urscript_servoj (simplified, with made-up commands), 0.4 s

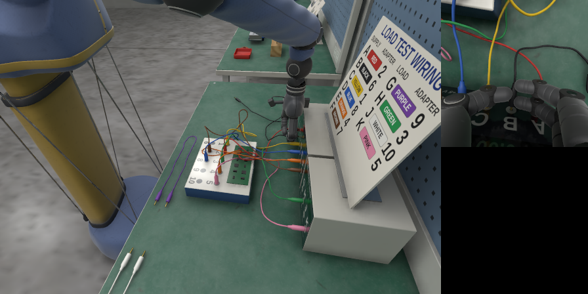R joints 84 28 -111 79 -66 -3 58, 848 -185 850, 1 -2 -100, 9 100 -2, 3, tips 0 -15 159, 15 9 160, -15 10 161. Torso joints 850. Base. Camera 640 -906 1416, -5 76 -65, 100 2 -5
servoj([1.4644, 0.4810, -1.9358, 1.3835, -1.1566, -0.0438, 1.0059])
rq_move(251)
set_thumb([0.000, -0.015, 0.159])
set_index([0.015, 0.009, 0.160])
set_middle([-0.015, 0.010, 0.161])
set_torso([0.850])
set_base([0.000, 0.000, 0.0000])

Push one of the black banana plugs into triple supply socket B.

servoj([1.4614, 0.4627, -1.9383, 1.3423, -1.1578, -0.0428, 0.9962])
rq_move(255)
set_thumb([0.000, -0.003, 0.151])
set_index([0.015, 0.001, 0.155])
set_middle([-0.015, -0.001, 0.155])
set_base([0.000, 0.000, 0.0002])
